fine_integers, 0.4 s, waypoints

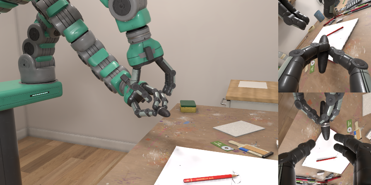R 840 15 170, 18 27 -94, 62 72 33, 36, tips 0 -27 145, 12 26 146, -12 26 146. L 815 56 114, 89 -39 -23, -43 -60 -68, 6, tips 0 14 145, 12 2 141, -12 -18 147. Camera 1177 -580 319, -54 81 -21, 83 55 -1
83980,1530,17014,10394,28392,4977,3603,0,-2713,14522,1152,2600,14619,-1151,2599,14619,81458,5648,11446,-19174,12750,-17936,561,0,1441,14522,1151,188,14145,-1152,-1848,14717

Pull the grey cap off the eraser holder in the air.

84915,3061,12467,10651,27654,5866,3624,0,-2737,14528,1151,2628,14626,-1151,2628,14626,81458,5655,11458,-19171,12754,-17939,0,0,535,14165,1151,-119,14290,-1151,-96,14066
